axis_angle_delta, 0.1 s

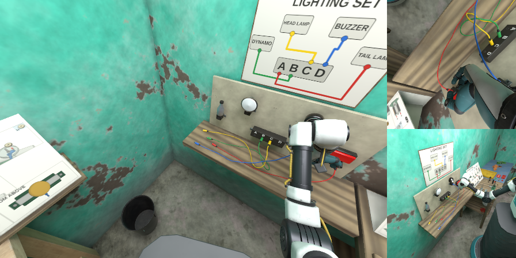R 499 -417 164, -5 -85 -52, 50 43 -75, 9, tips 17 30 106, 18 64 108, 7 43 74, -10 40 66, -22 39 60. Base. Head 13 41. Camera 93 15 649, 71 17 -68, 22 -98 -1

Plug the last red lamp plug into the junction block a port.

position: -0.8 2.0 2.4; rotation: 0.46 -0.67 -0.58 13.8; thumb: 0.0 0.0 0.0; index: 0.0 0.0 0.0; middle: 0.0 0.1 0.0; ring: 0.0 0.0 0.0; little: 0.0 0.0 0.0
base: 0.0 0.0 0.0
head: 0.0 0.1
